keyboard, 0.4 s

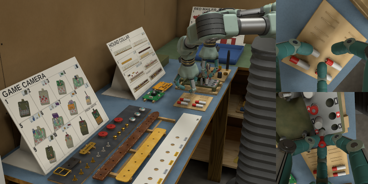R 343 574 1605, 0 100 0, 35 0 -94, 8, tips 0 -12 146, 11 6 146, -10 6 146. L 236 602 1483, 11 96 27, 69 -27 67, 34, tips 0 25 133, 21 -13 133, -22 -12 133. Base. Camera 663, 0 38 92, 100 0 0

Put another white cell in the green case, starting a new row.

R> x8 L> a19 f24 s15 k14 q15 x1
